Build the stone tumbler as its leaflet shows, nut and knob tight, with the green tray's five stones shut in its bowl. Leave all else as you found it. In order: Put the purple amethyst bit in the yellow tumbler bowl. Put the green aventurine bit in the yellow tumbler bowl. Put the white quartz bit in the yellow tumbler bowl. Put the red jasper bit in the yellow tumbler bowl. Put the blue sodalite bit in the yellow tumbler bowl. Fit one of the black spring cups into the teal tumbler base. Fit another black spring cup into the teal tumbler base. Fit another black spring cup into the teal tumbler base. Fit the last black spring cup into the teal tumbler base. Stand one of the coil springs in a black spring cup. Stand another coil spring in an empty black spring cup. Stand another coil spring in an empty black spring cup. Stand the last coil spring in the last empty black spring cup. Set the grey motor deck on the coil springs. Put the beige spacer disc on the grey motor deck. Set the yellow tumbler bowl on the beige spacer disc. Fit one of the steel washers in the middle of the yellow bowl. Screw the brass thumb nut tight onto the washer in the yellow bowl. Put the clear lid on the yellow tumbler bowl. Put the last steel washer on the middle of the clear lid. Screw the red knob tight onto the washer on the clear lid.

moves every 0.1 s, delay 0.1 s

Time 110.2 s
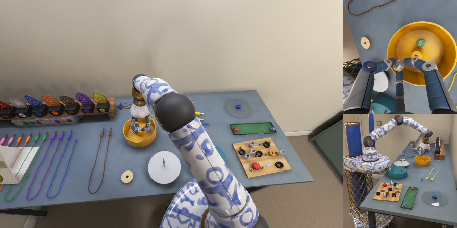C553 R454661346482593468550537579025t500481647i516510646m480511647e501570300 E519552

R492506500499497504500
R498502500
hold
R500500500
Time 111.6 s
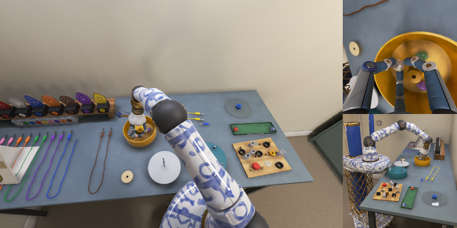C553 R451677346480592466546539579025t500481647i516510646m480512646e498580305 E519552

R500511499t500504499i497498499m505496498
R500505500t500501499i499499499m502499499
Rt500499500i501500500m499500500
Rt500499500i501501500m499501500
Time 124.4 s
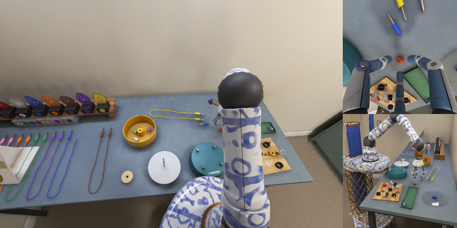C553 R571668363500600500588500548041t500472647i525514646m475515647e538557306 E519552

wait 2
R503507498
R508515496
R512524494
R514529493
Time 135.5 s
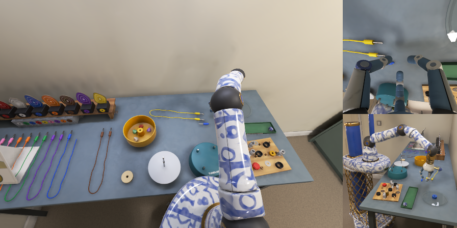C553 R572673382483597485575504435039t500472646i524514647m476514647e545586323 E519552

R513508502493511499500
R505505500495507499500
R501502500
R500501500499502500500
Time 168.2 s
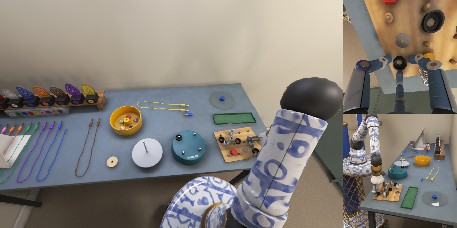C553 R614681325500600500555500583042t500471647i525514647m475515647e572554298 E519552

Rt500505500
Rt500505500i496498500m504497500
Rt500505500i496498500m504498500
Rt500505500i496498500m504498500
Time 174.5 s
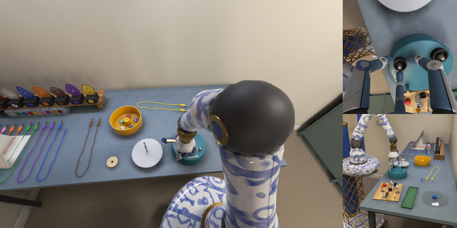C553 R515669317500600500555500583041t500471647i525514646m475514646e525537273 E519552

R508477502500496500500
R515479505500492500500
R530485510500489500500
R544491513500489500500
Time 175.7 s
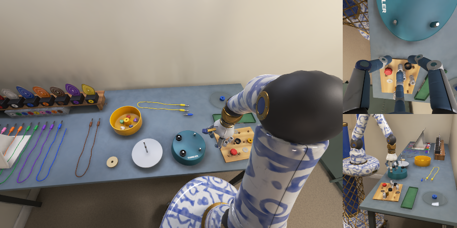C553 R562660331500600500524501597042t500471647i525514646m475514646e545537281 E519552

R551507515501492499500
R551508515501491499500
R549510514501490499500
R545511513500489499500
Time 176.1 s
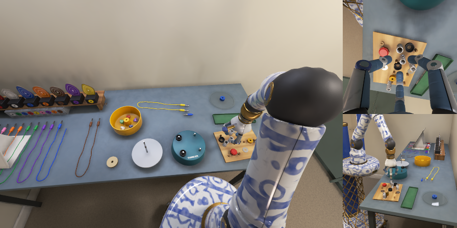C553 R584663338499600500511500599042t500471647i525514646m475514646e555543290 E519552

R530510509500490499500
R514507504501493499500
R504503501501496500500
R501501501
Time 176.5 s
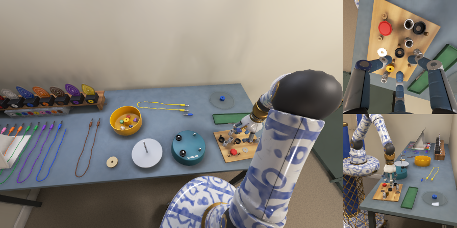C553 R595667340500600500499500600042t500471647i525514646m475514646e561547294 E519552

hold
R500500500
hold
hold
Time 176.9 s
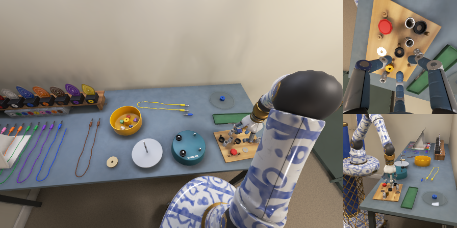C553 R595667341500600500498500600042t500471647i525514646m475514646e561547294 E519552

hold
R498510499500503500500
R497521497500506500500
R497527497500506500500
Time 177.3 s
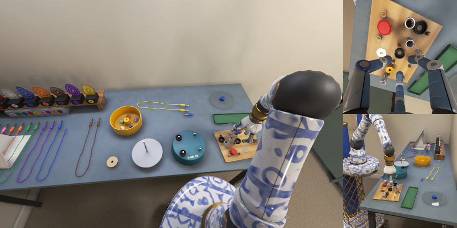C553 R595672340500600500502500600042t500471647i525514646m475514646e562549296 E519552

R498527498500505500500
R499521499
R500515500
R500507500
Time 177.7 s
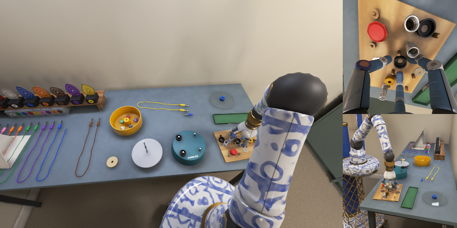C553 R594681340500600500506500600042t500471647i525514646m475514646e564553300 E519552

hold
hold
Rt500503500i498499500m502499500
Rt500505500i496498500m504498500
Rt500505500
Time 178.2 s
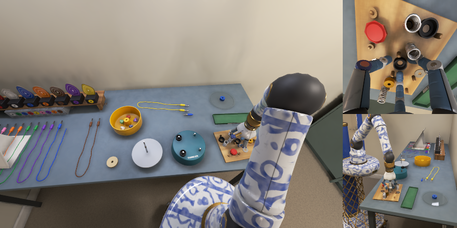C553 R594681340500600500506500600038t500474647i524514646m476513646e564554300 E519552

Rt500505500i496498500m504498500
Rt500505500i496498500m504498500
Rt500505500i496498500
Rt500503500i496497500m504498500
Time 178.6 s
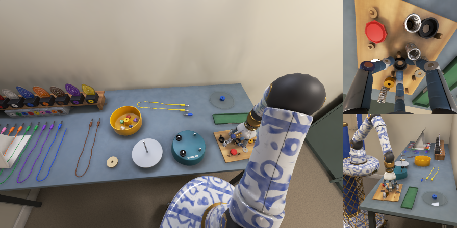C553 R594681340500600500506500600029t500479647i520512647m480512647e564554300 E519552

Rt500502499i498498499m502499499
Rt500505498i493496497m506496497
Rt500508496i489493494m510494495
Rt500509496m511494495
hold
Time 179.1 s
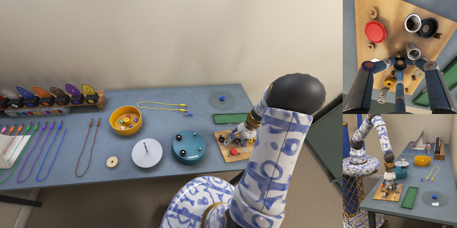C553 R594681340500600500506500600027t500480646i519511646m481511646e564554300 E519552

hold
R500490500
R499478500
R494465500e484482484
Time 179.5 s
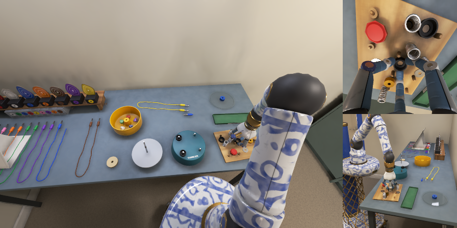C553 R594679339500600500506500600026t500480646i519511646m481511646e562551298 E519552

R486457500
R474455501
R464460501
R456469502
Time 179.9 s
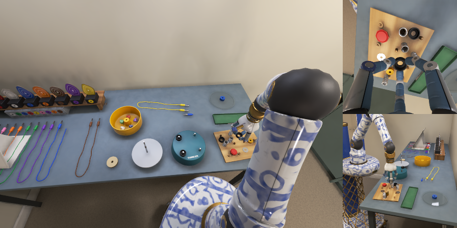C553 R586661340500600501506499600026t500480646i519511646m481511646e553542288 E519552

R451475502499500500500
R447482502
R446487503
R445491503
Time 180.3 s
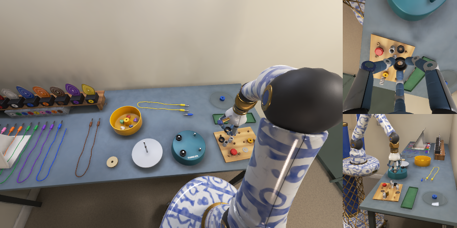C553 R565652341500600500506500600026t500480646i519511646m481511646e544537280 E519552

R444495503
R445499503
R448502503
R461505502
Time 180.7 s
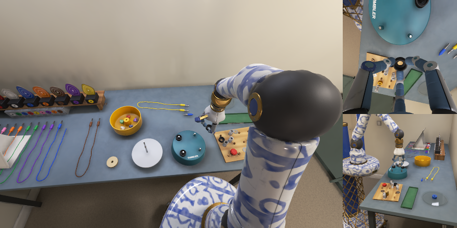C553 R542650343500600500506500600026t500480646i519511646m481511646e537537279 E519552

R476507501
R488505500
hold
hold
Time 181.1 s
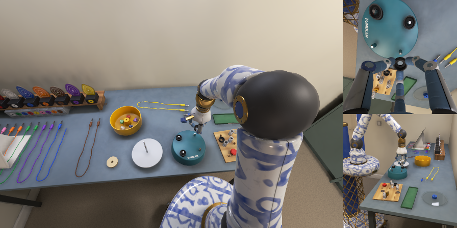C553 R532652343500600500506500600026t500480646i519511646m481511646e535538280 E519552

hold
hold
hold
hold
R499508500
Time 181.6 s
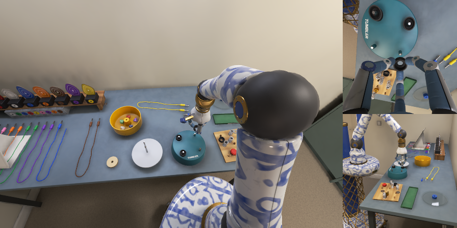C553 R532652343500600500506500600026t500480646i519511646m481511646e535538280 E519552

R498517500
R499524501
R500526501
R500523500i490494495m509493495
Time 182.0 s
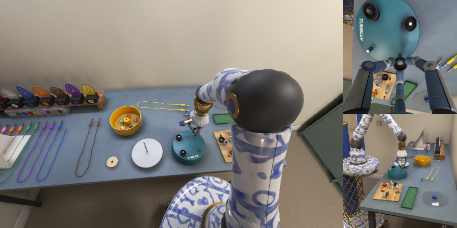C553 R532661343500600500506500600026t500480646i519511646m481511646e533541285 E519552

R500517500
R500514500
R500512500t500506498i492496497m507496497e495506507
R500507500t500502499i498499499m503499499
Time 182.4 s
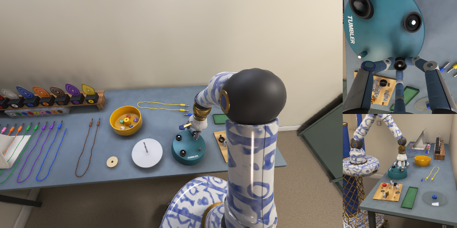C553 R532668343500600500506500600026t500480646i518511646m481510646e532544289 E519552

Rt500499500i501500500m500501500
Ri501501500m499501500
Rt500498500i502501500m498501500
R500500500t500498500i502501500m498501500
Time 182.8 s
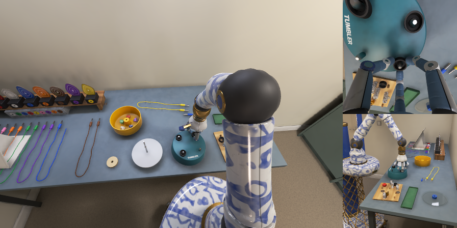C553 R532668343500600500506500600030t500478647i520512646m479511646e532544290 E519552

Rt500493500i505503500m495503500
Ri504502500m496503500
hold
hold
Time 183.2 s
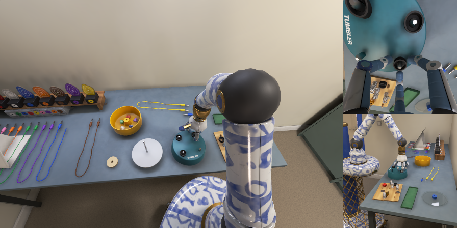C553 R532669343500600500506500600041t500471647i524514646m475514646e532544290 E519552

Ri501500500
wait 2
R500490500
R501481500500499500500
R503480499500496500500
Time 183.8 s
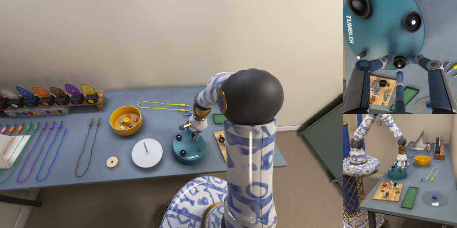C553 R532665343500600500506500600042t500471647i525514646m475514646e532542287 E519552

R506484500500491500500
R515490500500487500500
R525495499500484500500
R535499499500482500500
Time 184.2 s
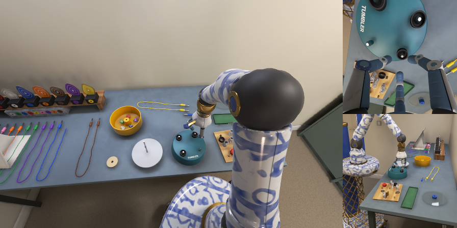C553 R538660343499600501489499599042t500471647i525514646m475514646e537540285 E519552

R542501500500482499500
R547503499500482499500
R547505499500482500500
R546508499500482500500
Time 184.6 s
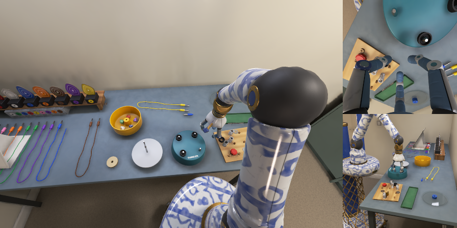C553 R557661343499600500462500593042t500471647i525514646m475514646e546540286 E519552

R543510500500482499500
R535510500500482499500
R525510500500484500500
R514508499500488500500
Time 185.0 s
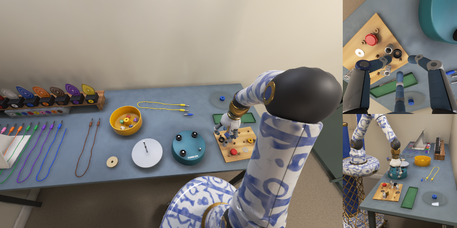C553 R572666342499600500440500580042t500471647i525514646m475514646e554543290 E519552

R506506499500492499500
R502503500501496499500
R500501500501498500500
R500500500
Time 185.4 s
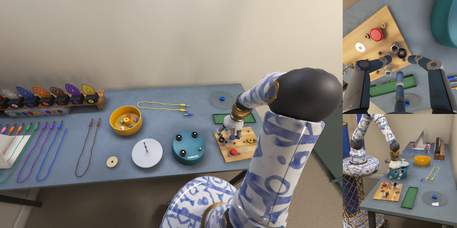C553 R573667342500600500434500575042t500471647i525514646m475514646e556544290 E519552

hold
hold
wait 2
R500500500500503500500
R499501500500507500500
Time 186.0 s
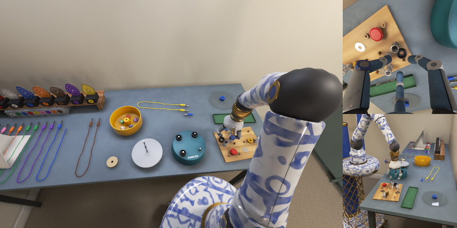C553 R573667342500600500435499576042t500471647i525514646m475514646e556544290 E519552

R499501500500512500500
R498501500499516500500
R498501500499517500500
R498502500500518500500
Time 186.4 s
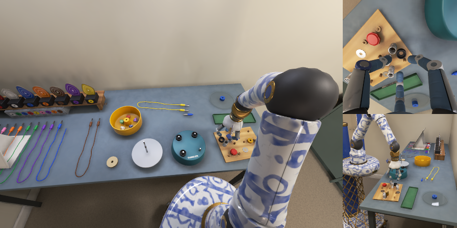C553 R573668342500600500452500588042t500471647i525514646m475514646e554544291 E519552

R499502500500518500500
R499502500500518500500
R498502500500518500500
R498502500500518500500
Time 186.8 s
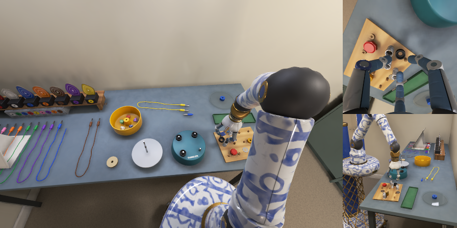C553 R572669342500600500477500597042t500471647i525514646m475514646e552545292 E519552

R498502500500518500500
R499502500500518500500
R498503500500518500500
R499504501500517500500
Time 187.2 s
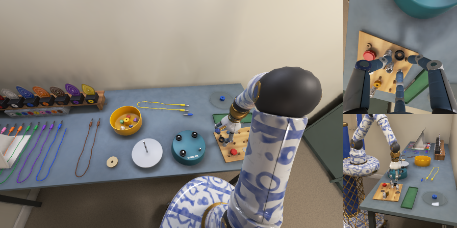C553 R571670342500600500504500600042t500471647i525514646m475514646e550545293 E519552

R498508501500516500500e493505508
R499513500500514500500e494507510
R499519500500509500500
R500522500
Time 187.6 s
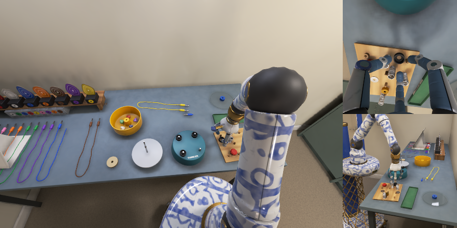C553 R571675343500600500523500597042t500471647i525514646m475514646e548548298 E519552

R500519500
R500513500
R500506500
hold
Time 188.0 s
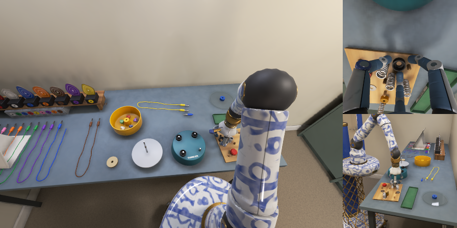C553 R571681343500600500524500597042t500471647i525514646m475514646e549552301 E519552

hold
Rt500503500i498499500m501499501
Rt500505500i496498500m503498501
Rt500505500
Rt500505500i496498500m505497500
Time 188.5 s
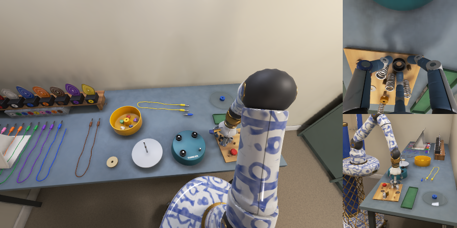C553 R571681343500600500524500597036t500475647i522513647m477513647e549552301 E519552

Rt500505500i496498500m505497500
Rt500505500i496498500m505497500
Rt500500499i496498500m501500499
Rt500499499i496497500
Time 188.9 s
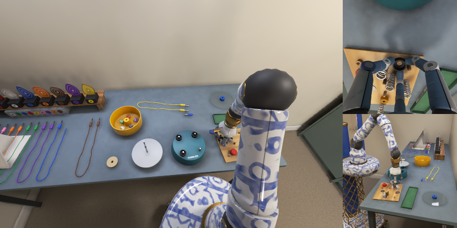C553 R571681343500600500524500597029t500478647i518511647m480512648e549552301 E519552

Rt500502499i500499500m503498499
Rt500506499i497498498m507495498
Rt500509497i493497496m511493496
Ri492496496
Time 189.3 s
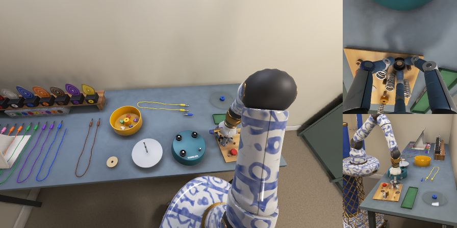C553 R571681343500600500524500597027t500479647i518510646m481512647e549552301 E519552

Rm509494496
Rt500507498
Rm509493496
hold
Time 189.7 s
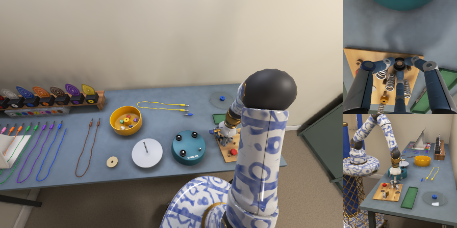C553 R571681343500600500524500597027t500479647i517510646m481512647e549552301 E519552

hold
R500489500
R499477499
R495463496
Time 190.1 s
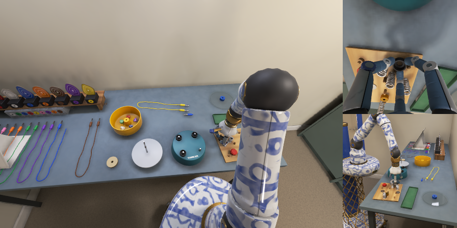C553 R571677342500600500524500597027t500479647i517510646m481512647e548549298 E519552

R490455493
R477456486
R466464479t500509496i491495496m511492495
R457472474t500510496i490495496
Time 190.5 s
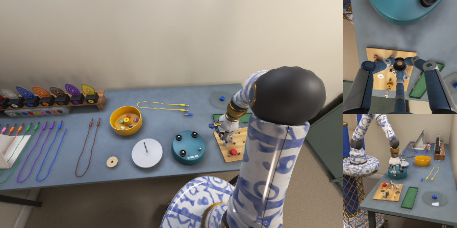C553 R562660337500600501524499597027t500479647i517510646m481512647e543538283 E519552

R454478472i490494495m512491494
R453484471
R455489472
R464495478
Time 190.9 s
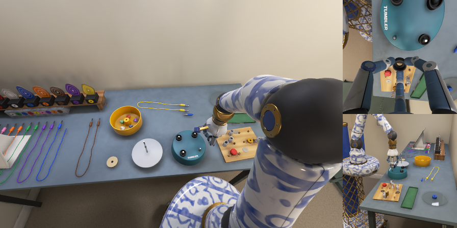C553 R543652326500600501524499597026t500479647i517510646m481511647e540532267 E519552

R476499485
R488501493t500508496i492495496m511493495
R495501498t500507497i494496497m509494496
hold
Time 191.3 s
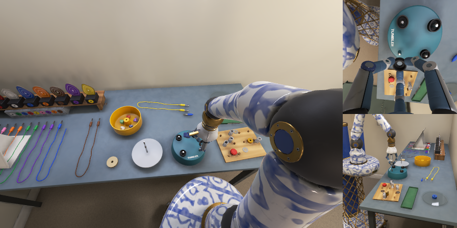C553 R536652322500600501524499597026t500479647i517510646m481512647e539531264 E519552

hold
hold
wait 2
R500508500
R499517500
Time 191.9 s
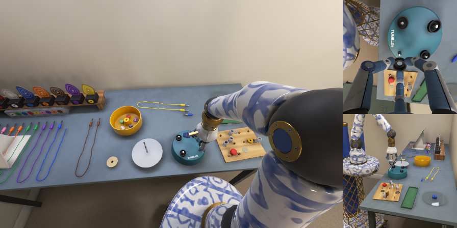C553 R536653322500600501524500597027t500479647i517510646m481512647e539532265 E519552

R499524500
R500526500
R500522500t500508497i492496497m510492496
R500517500t500509497i491495496m511492495
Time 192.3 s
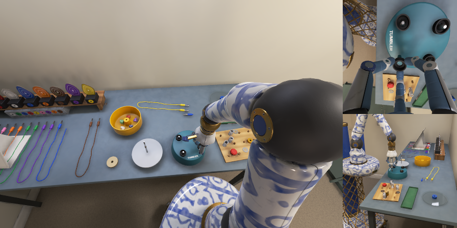C553 R536663322500600500524500597027t500479647i517510646m481512647e536535273 E519552

R500514500t500508497i492496497m510492496
R500512500t500505498i495497498m506495497
R499507500t500502499i498499499m502498499
Rt500499500i501500500m500501500
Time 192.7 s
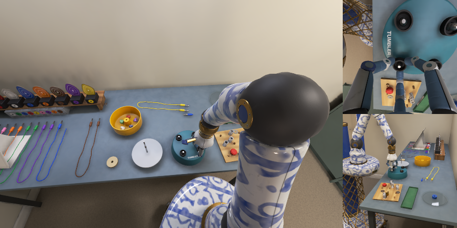C553 R536668322500600500524500597027t500479647i517510646m480511647e535537278 E519552

R500500499t500499500i501501500m499501500
Rt500498500i502501500m499501500
R500500500t500498500i502501500m498501500
Rt500495500i505503500m495502500
